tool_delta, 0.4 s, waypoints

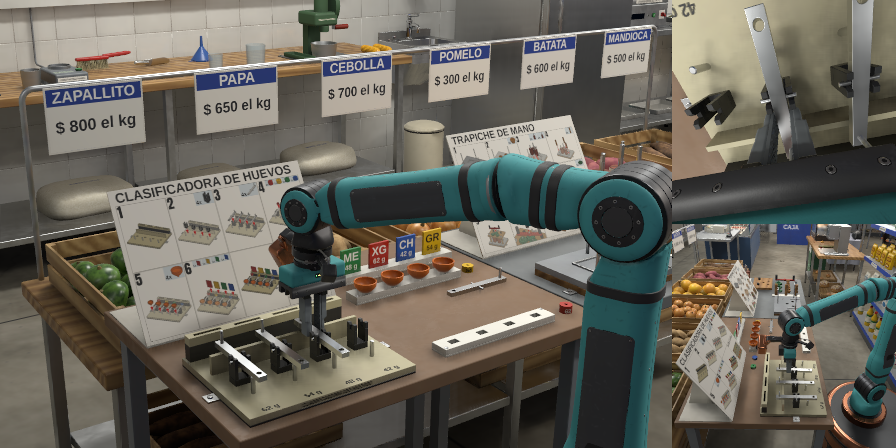R -40 701 1494, 1 100 -1, -83 0 -56, 15. Camera 767, 0 32 95, 100 0 0

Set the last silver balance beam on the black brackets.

R499499495500500500519
